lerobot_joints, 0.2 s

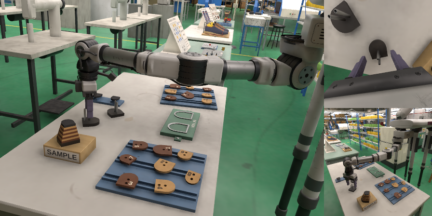R joints -40 90 89 46 90 90 136, 902 196 54, 0 -1 -100, -62 79 -1, 70. Torso joints 612. Base. Camera 345 1025 494, 29 -87 -39, -93 -35 8
{"j1.pos": -39.5, "j2.pos": 90.1, "j3.pos": 89.2, "j4.pos": 45.8, "j5.pos": 90.0, "j6.pos": 90.4, "j7.pos": 135.6, "grip.pos": 64, "t1.pos": 611.6, "forward.pos": 0.0, "left.pos": 0.0, "turn_left.pos": 0.0}

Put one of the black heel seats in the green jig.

{"j1.pos": -39.1, "j2.pos": 88.2, "j3.pos": 90.2, "j4.pos": 45.0, "j5.pos": 90.8, "j6.pos": 88.7, "j7.pos": 135.4, "grip.pos": 64, "t1.pos": 611.7, "forward.pos": -0.1, "left.pos": 0.1, "turn_left.pos": 0.0}
